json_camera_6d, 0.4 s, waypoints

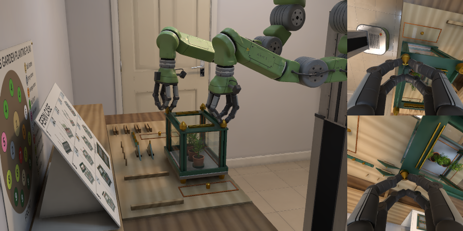R -34 -34 1307, -6 97 22, 62 21 -75, 10, tips 19 -13 146, 18 13 147, -18 7 143, -18 -4 143. L 161 8 1160, -3 94 35, -93 11 -35, 9, tips 18 12 145, 18 -13 146, -18 -5 143, -18 5 143. Base. Camera 550, -1 -96 -27
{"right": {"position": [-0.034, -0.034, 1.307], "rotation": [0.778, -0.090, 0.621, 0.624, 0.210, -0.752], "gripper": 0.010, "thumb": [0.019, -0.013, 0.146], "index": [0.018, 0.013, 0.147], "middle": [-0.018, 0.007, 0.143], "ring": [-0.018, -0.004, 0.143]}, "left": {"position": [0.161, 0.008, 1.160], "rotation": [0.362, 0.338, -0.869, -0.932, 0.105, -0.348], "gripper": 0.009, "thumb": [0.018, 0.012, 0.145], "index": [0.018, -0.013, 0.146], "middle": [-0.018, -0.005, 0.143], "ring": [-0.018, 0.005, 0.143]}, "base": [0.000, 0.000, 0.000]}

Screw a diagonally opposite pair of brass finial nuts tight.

{"right": {"position": [-0.032, -0.032, 1.307], "rotation": [0.779, -0.090, 0.621, 0.624, 0.210, -0.752], "gripper": 0.000, "thumb": [0.019, 0.002, 0.140], "index": [0.018, -0.007, 0.137], "middle": [-0.018, -0.005, 0.137], "ring": [-0.018, 0.008, 0.137]}, "left": {"position": [0.169, 0.009, 1.162], "rotation": [-0.024, 0.361, -0.932, -1.000, -0.004, 0.024], "gripper": 0.000, "thumb": [0.019, -0.009, 0.134], "index": [0.018, 0.020, 0.126], "middle": [-0.018, 0.018, 0.129], "ring": [-0.018, -0.018, 0.128]}, "base": [0.000, 0.000, 0.000]}
